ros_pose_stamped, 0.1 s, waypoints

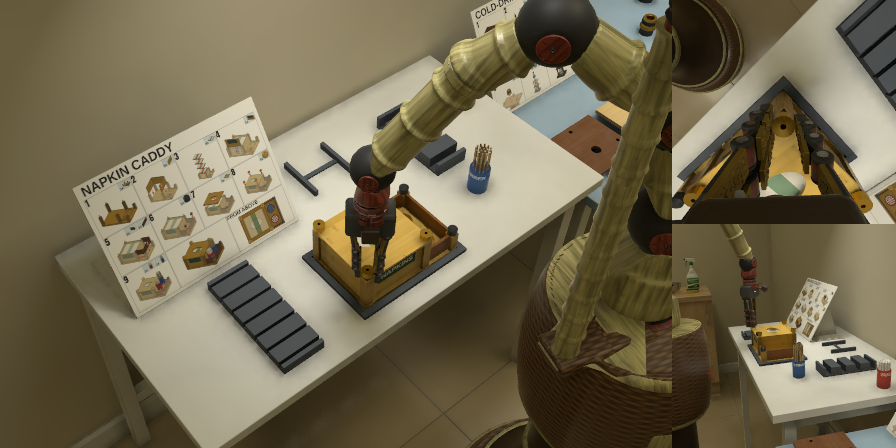R 325 401 124, 1 0 -100, 40 92 0, 23. Base. Camera -622 863 1447, 61 -25 -75, -38 -92 0
pose: {position: {x: 0.3250, y: 0.4008, z: 0.1241}, orientation: {x: 0.203, y: 0.979, z: 0.002, w: 0.003}}
gripper: {position: 0.0228}
base: {forward: 0.0000, left: 0.0000, turn_left: 0.000}

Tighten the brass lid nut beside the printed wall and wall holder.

pose: {position: {x: 0.3238, y: 0.4014, z: 0.1234}, orientation: {x: 0.522, y: 0.853, z: 0.005, w: -0.001}}
gripper: {position: 0.0129}
base: {forward: -0.0001, left: -0.0005, turn_left: 0.000}
